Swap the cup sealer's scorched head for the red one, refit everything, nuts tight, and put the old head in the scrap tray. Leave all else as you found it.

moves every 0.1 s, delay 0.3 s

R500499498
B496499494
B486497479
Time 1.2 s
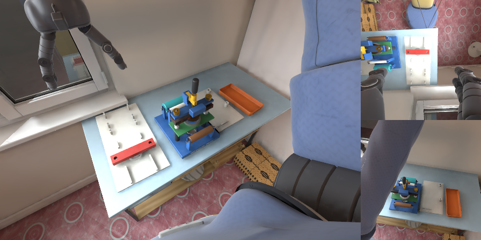C549 R436560350500600501410500457152t500408677i515590678m485590678e544454363

R501498497 B474495462
B466494451
B464494448
B468494454
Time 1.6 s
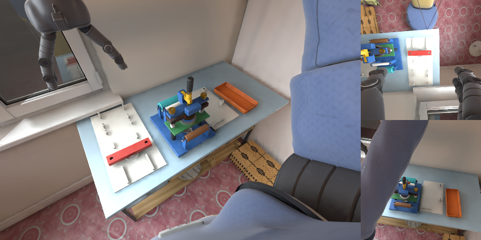C549 R437560349501600500410501457152t500408677i515590678m485590678e543454363

B479496469
hold
hold
hold
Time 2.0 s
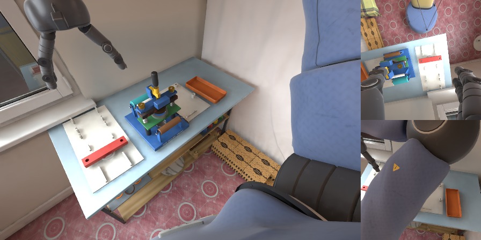C549 R436559350499600501410500457152t500408677i515590678m485590678e540454365

hold
hold
hold
hold
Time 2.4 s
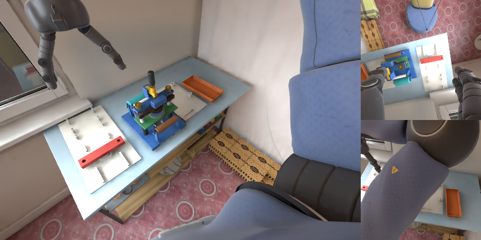C549 R436561350500600500410500457152t500408677i515590678m485590678e544454362

hold
hold
hold
R502503501500498500500t500506500i500494500m500494500
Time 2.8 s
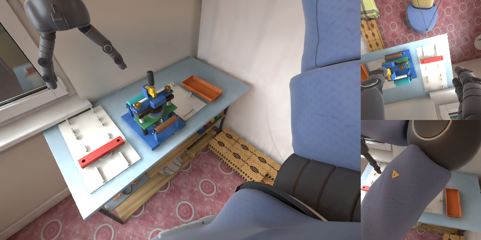C549 R436560350500600501410500457152t500408677i515590678m485590678e544454363

R504509504500495500500t500512500i500488500m500488500
R506515508500490500500t500511500i500489500m500489500
R507519511500486500500t500509499i500490499m500490499
R507520512500484500500t500507499i500489499m500489499
